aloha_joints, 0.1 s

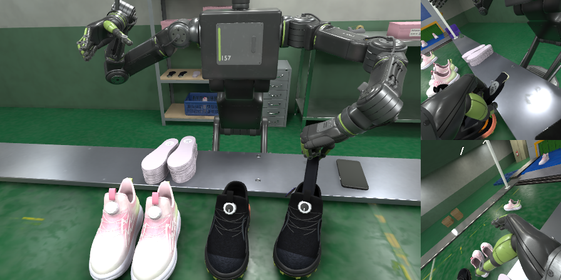R joints -2 61 47 144 -118 83 -72, 395 -346 395, 72 56 -41, 60 -80 -5, 96, tips 15 -12 123, 21 106 124, 4 106 125, -13 107 122, -28 104 102. L joints 81 40 -89 65 126 -90 -77, 474 216 119, -26 6 -96, 25 97 -1, 0, tips 16 -37 123, 17 -56 124, 7 -45 63, -10 -43 56, -22 -42 51. Torso joints 398. Camera 1147 39 513, -88 -13 -46, -13 99 -3
[1.416, 0.699, -1.561, 1.131, 2.197, -1.570, -1.349, 0.00, 0.016, -0.037, 0.123, 0.017, -0.056, 0.124, 0.007, -0.045, 0.063, -0.010, -0.043, 0.056, -0.022, -0.042, 0.051, -0.030, 1.070, 0.819, 2.509, -2.068, 1.453, -1.249, 1.00, 0.015, -0.012, 0.123, 0.021, 0.106, 0.124, 0.004, 0.106, 0.125, -0.013, 0.107, 0.122, -0.028, 0.104, 0.102, 0.398]

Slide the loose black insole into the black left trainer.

[1.414, 0.622, -1.585, 1.000, 2.206, -1.588, -1.403, 0.00, 0.017, -0.048, 0.120, 0.018, -0.046, 0.121, 0.006, -0.045, 0.064, -0.011, -0.043, 0.057, -0.021, -0.041, 0.051, -0.026, 1.075, 0.820, 2.507, -2.063, 1.454, -1.246, 1.00, 0.015, -0.012, 0.123, 0.021, 0.106, 0.124, 0.004, 0.106, 0.125, -0.013, 0.107, 0.122, -0.028, 0.104, 0.102, 0.396]
